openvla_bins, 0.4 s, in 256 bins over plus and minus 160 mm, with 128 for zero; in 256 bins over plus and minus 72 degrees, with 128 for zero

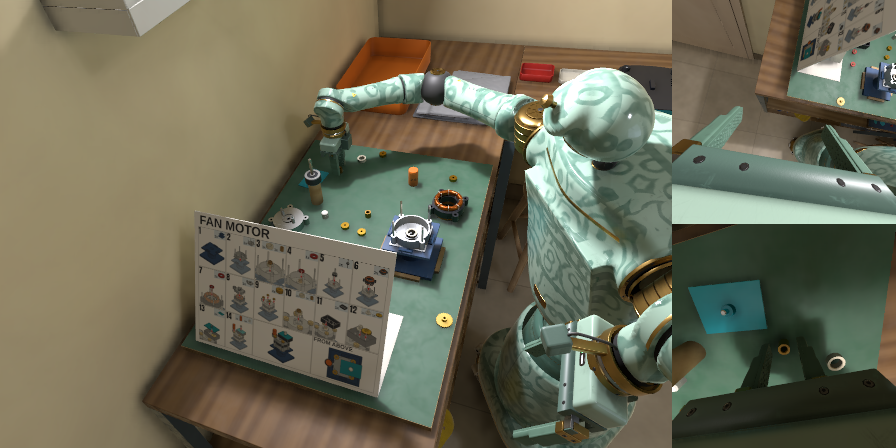R 9 -170 1375, 11 69 71, 36 -70 62, 35. L 247 210 590, -37 49 79, 36 -70 61, 110. Base. Camera 1728, -11 -69 -72

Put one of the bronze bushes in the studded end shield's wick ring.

128 128 128 128 128 128 68 128 128 128 128 128 128 255 128 128 128
